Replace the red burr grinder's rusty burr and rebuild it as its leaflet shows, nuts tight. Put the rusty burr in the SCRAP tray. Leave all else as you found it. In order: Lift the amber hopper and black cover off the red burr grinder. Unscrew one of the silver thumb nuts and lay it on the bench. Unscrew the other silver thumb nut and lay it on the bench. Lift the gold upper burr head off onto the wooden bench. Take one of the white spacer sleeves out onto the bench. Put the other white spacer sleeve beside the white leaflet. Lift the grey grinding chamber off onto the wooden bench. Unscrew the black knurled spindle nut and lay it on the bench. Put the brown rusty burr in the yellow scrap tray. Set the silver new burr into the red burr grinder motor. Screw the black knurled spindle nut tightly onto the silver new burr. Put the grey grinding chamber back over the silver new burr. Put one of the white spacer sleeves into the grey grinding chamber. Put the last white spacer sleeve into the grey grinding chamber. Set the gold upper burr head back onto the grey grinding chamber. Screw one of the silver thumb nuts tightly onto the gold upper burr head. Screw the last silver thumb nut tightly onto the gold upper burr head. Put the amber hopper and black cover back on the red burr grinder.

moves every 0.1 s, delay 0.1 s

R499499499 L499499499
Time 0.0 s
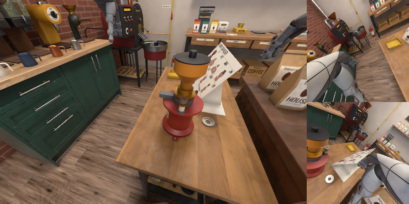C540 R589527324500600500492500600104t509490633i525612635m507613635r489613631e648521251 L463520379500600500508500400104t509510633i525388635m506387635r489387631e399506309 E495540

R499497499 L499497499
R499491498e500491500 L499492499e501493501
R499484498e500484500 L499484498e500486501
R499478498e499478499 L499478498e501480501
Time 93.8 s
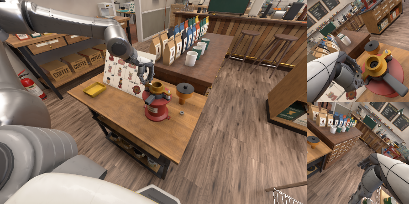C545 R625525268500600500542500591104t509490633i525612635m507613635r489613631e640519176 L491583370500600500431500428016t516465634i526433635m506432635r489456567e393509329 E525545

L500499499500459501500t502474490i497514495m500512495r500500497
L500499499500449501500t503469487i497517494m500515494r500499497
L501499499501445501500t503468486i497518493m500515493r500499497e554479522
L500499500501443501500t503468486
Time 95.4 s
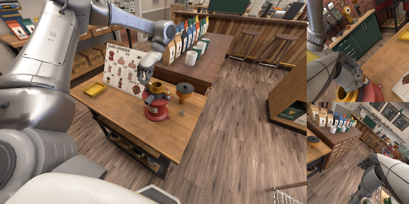C545 R625525268500600500542500591104t509490633i525612635m507613635r489613631e640519176 L491582371499600501552500586016t516465634i527434635m507432635r489453560e439508350 E525545

L498499499500442499500t503468486
L498499499500443499500t503468486e461503492
L498499499500443498500t503468486m499515494
L498498499500443498500t503468486
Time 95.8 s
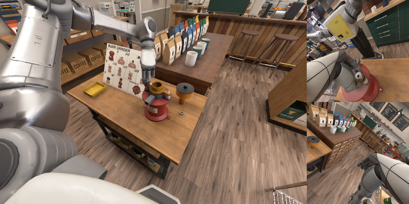C545 R625525268500600500542500591104t509490633i525612635m507613635r489613631e640520176 L491582371499600501479499598016t516465634i527434635m507432635r489453560e427510348 E525545

L498498499500442498500t504467486e452496477
L498499498500442499500t504467485e452498474
L499500498500442499500t504468486
L499499498501443499500t504468486m500515493e461499473
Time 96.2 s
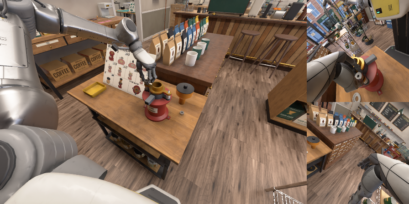C545 R625525268500600500542500591104t509490633i525612635m507613635r489613631e640519176 L491582371498600500411499546016t516465634i527434635m506433635r489453560e407509339 E525545

L499498498501452499500t504468486e473499479
L499498498501463498500t504468486
L500498499501479499500t504468486e493497492
Lt504468486
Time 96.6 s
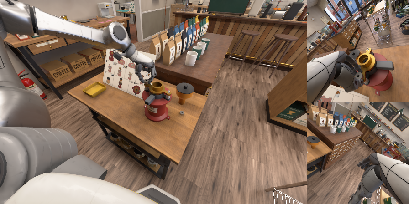C545 R625525268500600500542500591104t509490633i525612635m507613635r489613631e640519176 L491582371500600500401500483016t516465634i527434635m507432635r489453560e395507329 E525545

L500499499500499499500t504467486
Lt503470488m499514494
Lt503469487
Lt502475490i496514495m500511495r499500499
Lt502477492i496513496m500510496
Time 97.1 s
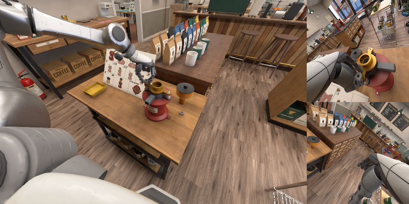C545 R625524268500600500542500591104t509490633i525612635m507613635r489613631e640519176 L491582371500600500402500481016t516465634i527434635m506433635r489453560e394507329 E525545

Lt501487496i498507498m500506498
L499499499500501501500t500498500i501501500m499501500r501500501
Lt500499500i501500500m499500500
Lt500500499i501500500m500499500
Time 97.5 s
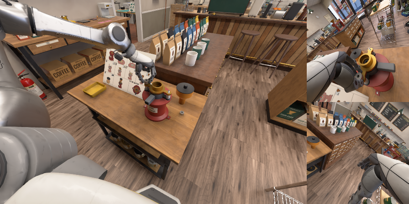C545 R625524268500600500542500591104t509490633i525612635m507613635r489613631e640519176 L491582371500600500402500481018t516467634i527433636m506432635r489453560e394507329 E525545

L499498499500506500500t500500499i500499499
L499497499500519500500m500499499
L499496500500533500500t499503500i500496499m500496499
L499496500500546500500t499504500i499495500m500495499r500502504
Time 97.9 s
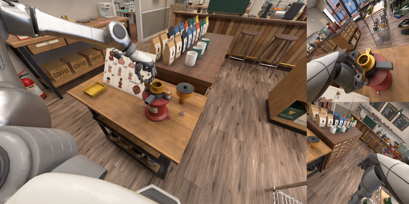C545 R625524268500600500542500591104t509490633i525612635m507613635r489613631e640519176 L491581371499600500400499494021t516468634i527432635m506430635r490453561e394509331 E525545

L500497500500554500500m501496500r500501506e534510529
L501498500499557500500m501499501r500501506
L501499500499558500500m501501501r500501506
L501500499500557501500i499500500e551505526
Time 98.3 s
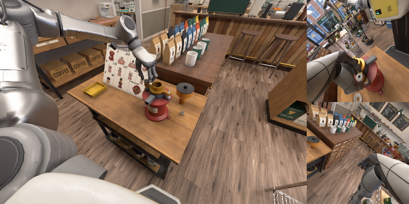C545 R625524268500600500542500591104t509490633i525612635m507613635r489613631e640519176 L491580371500600501424500565029t515472634i526427635m507426635r490455566e406514341 E525545

L501499499500557501500t500500501m500501500r500501503
L500499499500557502500
L500500499501557502500e547496512
L500499499501557502500
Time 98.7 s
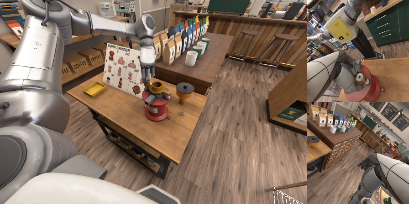C545 R625524268500600500542500591104t509490633i525612635m507613635r489613631e640519176 L491580371502600500512500599029t515472634i525427635m507427636r490456571e430515351 E525545

L501499499501557502500e538482500
L500499499501558502500e535470493
L499498498501558502500
L499498498501557501500e511479492
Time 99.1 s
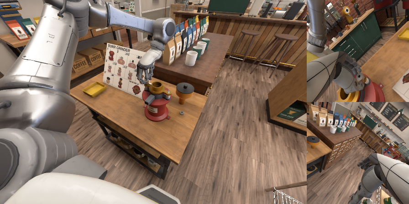C545 R625524268500600500542500591104t509490633i525612635m507613635r489613631e640519176 L491580370501600499584499555029t515472635i525427635m507427636r490456571e442505349 E525545

L499499500501557501500
L498499500502557500500
L498499500502557500500e481485489
L498498499501558500500
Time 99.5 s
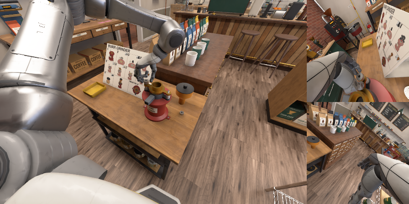C545 R625525268500600500542500591104t509490633i525612635m507613635r489613631e640519176 L491581370501600499599499483029t515472635i525427635m507427636r490456571e440500346 E525545

L499498499501558500500
L498498499501557499500
L498499499501557499500
L498499499501557499500
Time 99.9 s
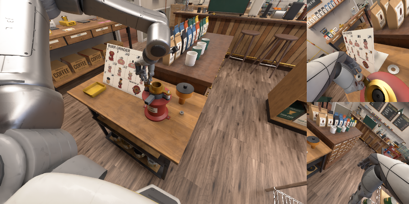C545 R625525268499600500542500591104t509490633i525612635m507613635r489613631e640519176 L491580370499600498550499414029t515472635i525427635m507427636r490456571e424497341 E525545

L498499499501557499500
L498499500501556498500
L498499500500552498500e456519480
L497503500500543498500
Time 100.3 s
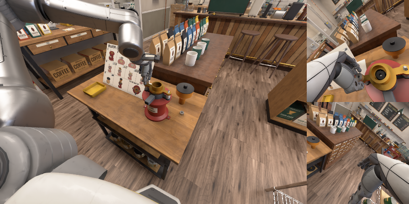C545 R625524268500600500542500591104t509490633i525612635m507613635r489613631e640519176 L491580370498600499467499406029t515472635i525427635m507427636r490456571e401505333 E525545

L498505500500530497500
L499502501500515497500
hold
hold
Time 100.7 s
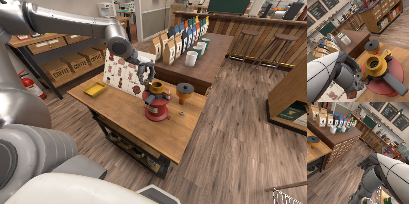C545 R625525268500600500542500591104t509490633i525612635m507613635r489613631e640519176 L491582370499600500428499431029t515472635i525427635m507427636r490456571e392510329 E525545

Lt500498500m500502500
Lt501494500i500503501m500505500
Lm500505500
Lt501495500i500505500m500506500
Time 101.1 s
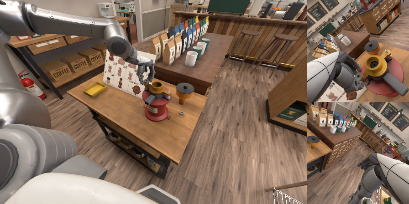C545 R625525268500600500542500591104t509490633i525612635m507613635r489613631e640519176 L491582370500600500428500430023t515469635i525428636m507430636r490456571e392510329 E525545

Lt500499499m500501499
Lt501488496i499506498m500506497r500500499
Lt503476492i499511497m499511495r500500497
Lt503474491i498511496m499512495
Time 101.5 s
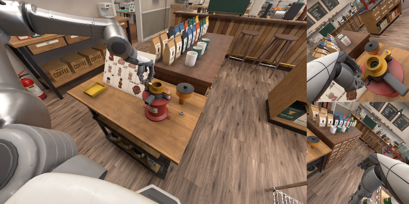C545 R625525268500600500542500591104t509490633i525612635m507613635r489613631e640519176 L491582370500600500428500430019t516467634i525431635m507432635r490456570e392510329 E525545

Lt502475491r500500497
L500499498500490500500t502477492r500500497
L500499498500477500500t502477492r500500497
L501499499500463501500t502476491i499512496m500512495r500500497e526483512
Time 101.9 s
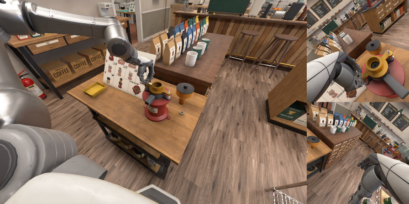C545 R625525268500600500542500591104t509490633i525612635m507613635r489613631e640519176 L491582370500600499440500420017t516465634i525431635m506432635r490456566e394509330 E525545

L501499499500452501500t502473490i499513496m500513495r499499497
L501499499501447501500t503470487i498515495m499515493r499499497e550479522
L502499499501446501500t503469487
L501499500500445501500t503470487i497514495r500499498
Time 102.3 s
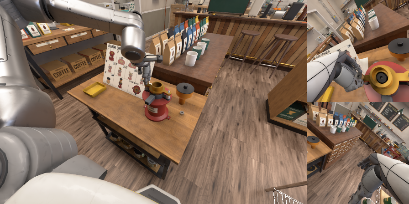C545 R625525268500600500542500591104t509490633i525612635m507613635r489613631e640519176 L491582370501600499512499401016t516465634i526432635m506433635r489455562e412501338 E525545

L501499500500445501500t502471488m500514494e558492519
L501499500500445502500t502471488r500499499
L500499500500446502500t502472489i498514496r500499499
L500500500500446501500t502473490i498513496m501513495e538508513
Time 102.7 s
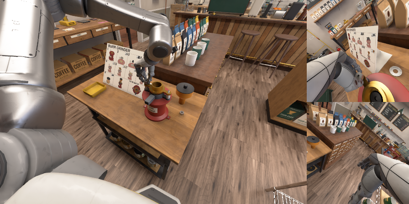C545 R625524268500600500542500591104t509490633i525612635m507613635r489613631e640519176 L491582370501600500581499441017t516465634i525432635m505433635r489454560e433500345 E525545

L499500500500446501500t501474490e535503508
L499500500500445501500t501476491i498512496m500512495e528503506
L499500501500445500500t501477491
L498500501499446500500t501478492i498511496m500511495
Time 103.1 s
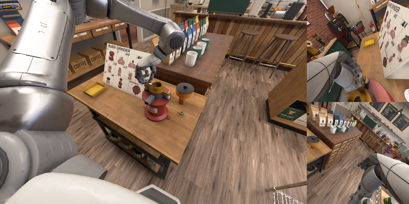C545 R625525268500600500542500591104t509490633i525612635m507613635r489613631e640519176 L491582371500600501598500520017t516465634i526431635m506432635r489453560e443502348 E525545

L498500500499446500500t500478492e499516507
L498499500500446500500t500478492i498512496m500512495
L498498500500446499500t501476491i498513496
L497498499500446499500t501475491m499513495
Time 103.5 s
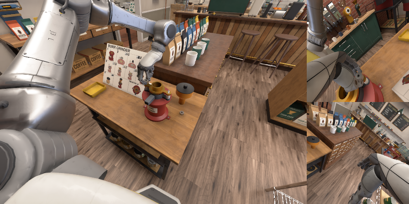C545 R625525268500600500542500591104t509490633i525612635m507613635r489613631e640519176 L491582371499600501561500579017t516465634i526431635m507432635r489453560e441507350 E525545

L497496499500447499500t501475491
L498495499499454499500t501475491
L498496499499464499500t500476491
L499498499500479499500t500476491i498512496
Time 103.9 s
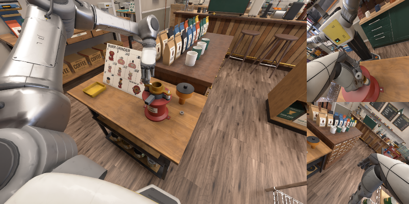C545 R625524268500600500542500591104t509490633i525612635m507613635r489613631e640519176 L491580371499600500488500599017t516465634i526432635m506432635r489453560e427510348 E525545

L499499499500492499500t500476491
Lt500477492m500511495
L499499499500500499500t499482494i498509497m500509496
Lt499484495i499508498m500508497
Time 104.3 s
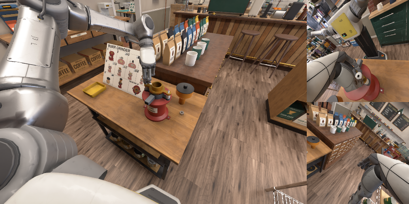C545 R625525268500600500542500591104t509490633i525612635m507613635r489613631e640519176 L491580371500600500481500598017t516465634i526432635m506432635r489453560e424511347 E525545

L499494499t499484495
L498489499t499484495
L494488492500499500500t499484495
L487490483t499484495
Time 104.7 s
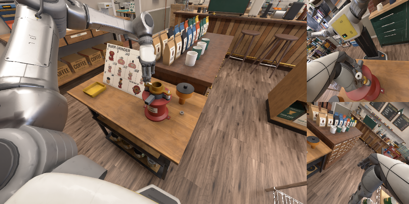C545 R625525268500600500542500591104t509490633i525612635m507613635r489613631e640519176 L491577370500600500481500598017t516466634i526432635m506432635r489453560e424510347 E525545

L477493472500498500500t499485495
L469497462500497500500t499482494m500509496e460494479
L467508459499496500500t499480493i498510497m500510495e460499479
L469521461499496500500t500477492i498511496m500512495e463506481
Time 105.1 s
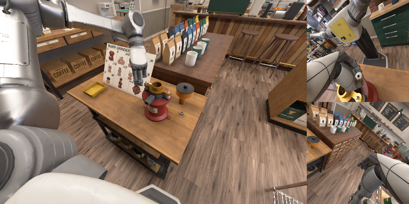C545 R625525268500600500542500591104t509490633i525612635m507613635r489613631e640519176 L480576357500600501477499597017t516466634i526432635m507432635r489453560e411507340 E525545

L476537471499496500500t500476491i498512496e474513489
L485549481499496500500t500475491e487517499
L492556490499496500500t500475491m499512495e497519507
L496558495499496500500t500475491e505520512
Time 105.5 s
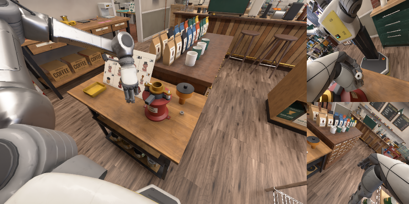C545 R625525268500600500542500591104t509490633i525612635m507613635r489613631e640519176 L472597346499600501470499595017t516465634i526432635m507432635r489453560e399514336 E525545

L498558497499496500500t500476491e509522515
L499557499500497500500t500476491e511524516
L499550499501498499500t500476491e510523514
L499542499501498499500t499476491e507525511
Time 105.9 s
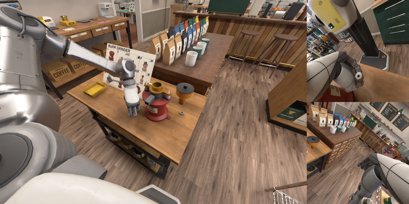C545 R625525268500600500542500591104t509490633i525612635m507613635r489613631e640519176 L471622345499600499466500594017t516465634i526432635m506433635r489453560e403524343 E525545

L499530500t499476491e502521507
L499518499t499476491e501516504
L499507499t499476491e501508502
L499502499t498482494i498509497m500509496e501503501
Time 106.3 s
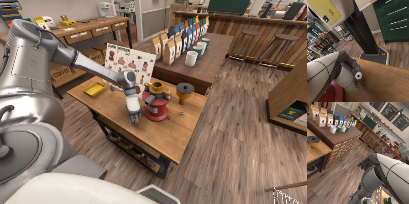C545 R625525268500600500542500591104t509490633i525612635m507613635r489613631e640519176 L471631345499600500465500594017t516465634i526432635m506433635r489453560e404530345 E525545

Lt498484495i498508498m500508497e499501500
Lt498482494i498509497m500509496
Lt499479493i498510497m500510496
Lt499481493i498509497m500509496
L500500500500499500500t499492498i499504499m500504499
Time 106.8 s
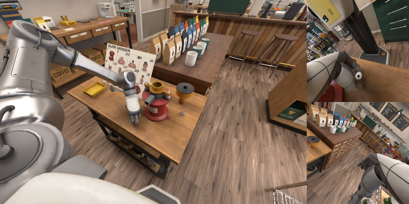C545 R625525268500600500542500591104t509490633i525612635m507613635r489613631e640519176 L471631346499600500465500594017t516466634i526432635m506433635r489453560e404530345 E525545

Lt500501500i500499500m499500500
L500500500500499500500m500499500
Lt500501500i500499500
L499500499i500499500m500499500
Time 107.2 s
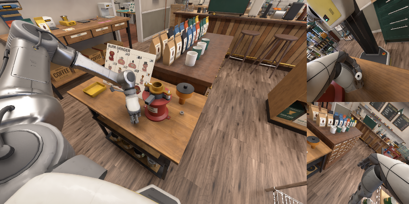C545 R625525268500600500542500591104t509490633i525612635m507613635r489613631e640519176 L471631346499600500464500593020t516468634i526430635m506431635r489453560e404530345 E525545

L499499499t500502500i500498500m500498500
Lt499506500i500494500m500494500r500501502
Lt498510500i500491500m500491500r500501505
L499493499t498511500i500490500m500489500r500501506
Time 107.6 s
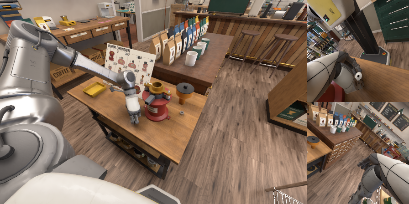C545 R625525268500600500542500591104t509490633i525612635m507613635r489613631e640519176 L471631346499600500463500593033t515474634i526424635m506425635r489454562e403530344 E525545

L500485499500501500500t498510500i500490500m500489500r500501506
L500470499500504500500t498510500i499490500m501489500r500501505
L500455499500507500500t498510500i499490500m501490500r500502505
L500446499500508500500
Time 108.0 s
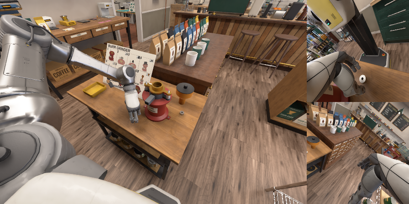C545 R625525268500600500542500591104t509490633i525612635m507613635r489613631e640519176 L471622345500600500467500594056t513485634i526413635m507412635r489456569e402527343 E525545

L500442500500509500500i500497500m500497500e499475491
L501440501500511500500
L504440501499512501500
L510442504499514501500
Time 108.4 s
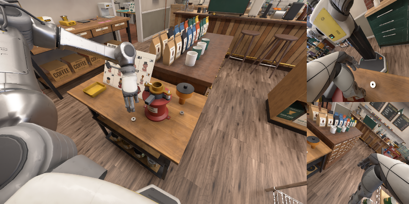C545 R625525268500600500542500591104t509490633i525612635m507613635r489613631e640519176 L472596346501600501482499598066t512490634i525408635m507408635r489457571e400516338 E525545

L517444507499518501500e527479508
L528454512500522501500e544480516
L540466518500526501500e558485522
L548481522500527501500e569492524
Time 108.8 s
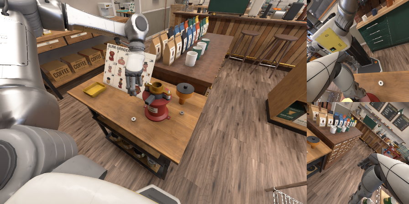C545 R625525268500600500542500591104t509490633i525612635m507613635r489613631e640519176 L481575351500600500511500599066t512490634i525408635m507408635r489457571e410508341 E525545

L552494523500527500500
L545503519500524500500
L534508515501519500500
L519515508501513500500
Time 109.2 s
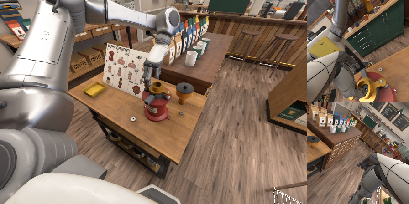C545 R625525268500600500542500591104t509490633i525612635m507613635r489613631e640519176 L501573360500600499546501589066t512490634i525408635m507408635r489457571e438507349 E525545

L506522502501507500500
L500522500
L499518500501501499500
L499510500
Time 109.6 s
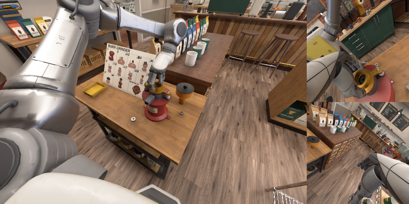C545 R625524268500600500542500591104t509490633i525612635m507613635r489613631e640519176 L505581361500600500554501584066t512490634i525408635m507408635r489457571e446511352 E525545

L499503499
hold
hold
hold
hold
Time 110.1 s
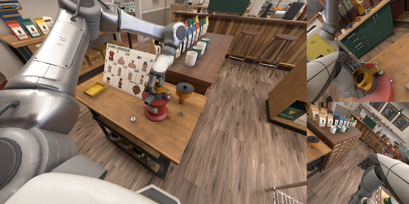C545 R625525268500600500542500591104t509490633i525612635m507613635r489613631e640519176 L505583361500600500555500584066t512490634i525408635m507408635r489457571e446513352 E525545

hold
L498499500
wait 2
Li500501500m500501500
Lt501496500i500504500m500505500
Li500505500
